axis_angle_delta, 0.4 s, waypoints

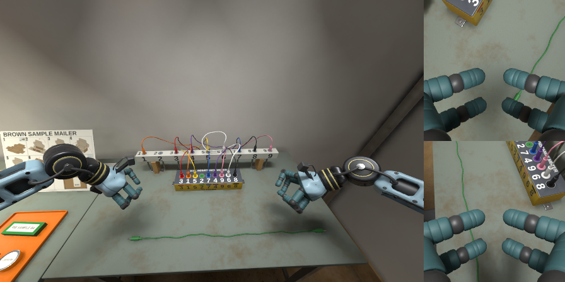R 415 -232 973, 18 74 -65, 97 -23 1, 16, tips 19 -16 109, 19 16 109, -19 16 109, -19 -16 109. L 440 241 970, 24 -37 -90, -85 -52 -1, 16, tips 19 16 109, 19 -16 109, -19 -16 109, -19 16 109. Base. Camera 140 -3 1394, 81 -3 -59, -3 -100 0

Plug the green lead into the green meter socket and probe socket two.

right position: -4.7 -13.4 -7.4; rotation: -0.94 0.15 0.31 29.5; gripper: 1.6; thumb: 0.0 0.0 0.0; index: 0.0 0.0 0.0; middle: 0.0 0.0 0.0; ring: 0.0 0.1 0.0
left position: -7.1 -1.8 -7.4; rotation: 0.51 0.23 -0.83 24.0; gripper: 1.7; thumb: 0.0 0.0 0.0; index: 0.0 0.0 0.0; middle: 0.0 0.0 0.0; ring: 0.0 0.0 0.0
base: 0.0 0.0 0.0
